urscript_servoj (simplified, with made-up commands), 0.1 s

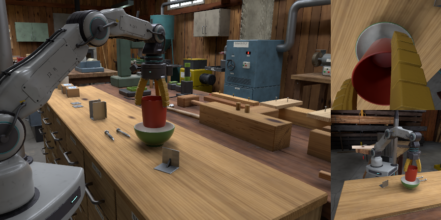R joints -66 44 54 81 66, 272 484 151, 0 0 -100, 0 -100 0, 88. Torso joints 494. Camera 541 -433 366, -23 94 -24, 97 24 0
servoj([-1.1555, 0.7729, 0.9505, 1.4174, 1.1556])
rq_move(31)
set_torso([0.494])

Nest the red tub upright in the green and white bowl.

servoj([-1.1564, 0.7794, 1.0216, 1.3401, 1.1564])
rq_move(61)
